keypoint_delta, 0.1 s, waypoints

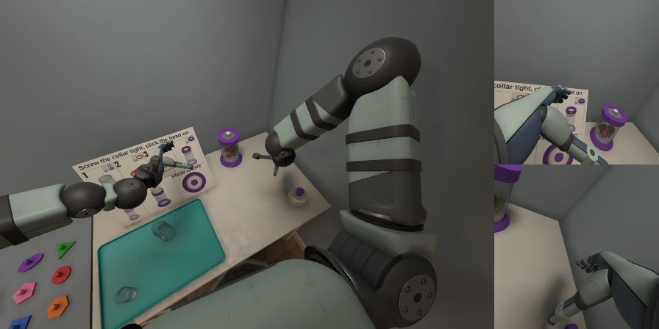R 134 551 398, -1 100 0, 43 0 90, 81, tips 13 -13 102, 18 88 105, 4 92 105, -10 92 101. L -211 418 343, 66 49 57, 66 -1 -75, 81, tips 13 27 93, 18 -105 94, 3 -106 95, -11 -106 92. Base. Head -20 54. Camera 722, 0 81 59, 100 0 0

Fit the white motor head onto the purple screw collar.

R540520471494499506506501490t500501500i500503498m500500500r500500500 L500499500499500500499500500t500500500i500500499m500499500r500499500 B500500500 E501499
